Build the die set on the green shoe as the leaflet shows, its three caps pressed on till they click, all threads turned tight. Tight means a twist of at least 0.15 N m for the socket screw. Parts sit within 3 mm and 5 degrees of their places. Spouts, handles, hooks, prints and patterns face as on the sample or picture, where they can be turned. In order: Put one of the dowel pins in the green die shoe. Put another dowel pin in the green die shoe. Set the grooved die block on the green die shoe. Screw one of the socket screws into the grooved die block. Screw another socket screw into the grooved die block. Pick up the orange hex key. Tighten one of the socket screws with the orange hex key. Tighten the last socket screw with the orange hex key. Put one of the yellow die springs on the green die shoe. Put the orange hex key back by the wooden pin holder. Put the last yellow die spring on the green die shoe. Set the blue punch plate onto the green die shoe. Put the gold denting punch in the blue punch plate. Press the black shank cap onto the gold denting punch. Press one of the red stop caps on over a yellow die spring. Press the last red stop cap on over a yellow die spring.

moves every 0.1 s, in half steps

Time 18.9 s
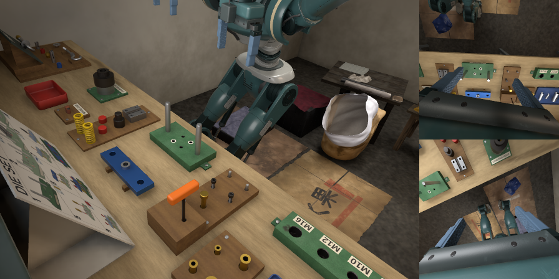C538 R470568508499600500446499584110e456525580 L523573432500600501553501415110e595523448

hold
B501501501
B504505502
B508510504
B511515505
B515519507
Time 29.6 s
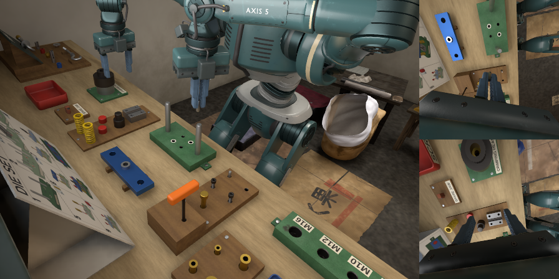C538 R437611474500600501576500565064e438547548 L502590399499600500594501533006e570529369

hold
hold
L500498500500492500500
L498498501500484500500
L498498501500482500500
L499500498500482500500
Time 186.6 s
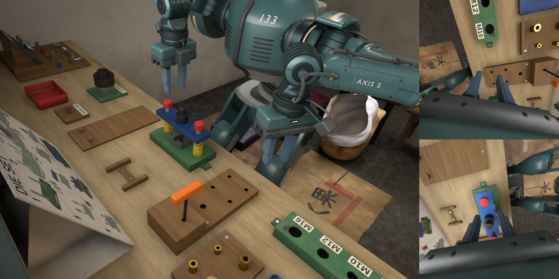C538 R484601437501600501573499568038e443531497 L543605373501600500405501469032e618556366

R555428485
R546442489
R532462492
R519478497
R508490498
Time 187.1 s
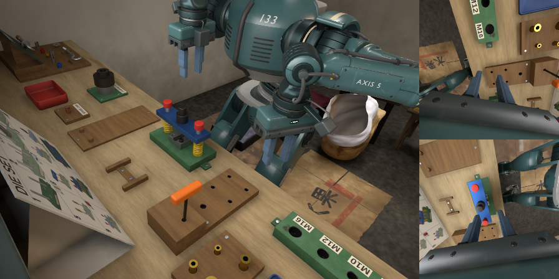C538 R495587434500600501573499568038e450524492 L543605373501600500405501469032e618556366

hold
R500500500
hold
hold
hold
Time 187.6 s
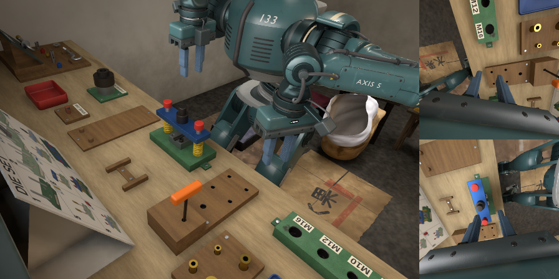C538 R495587434500600501573499568038e450523492 L543605373501600500405501469032e618556366

hold
hold
hold
hold
hold
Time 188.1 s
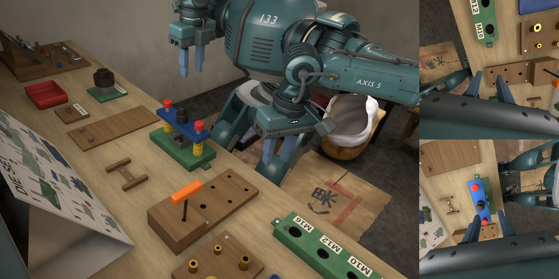C538 R495587434500600501573499568038e450523492 L543605373501600500405501469032e618556366

done
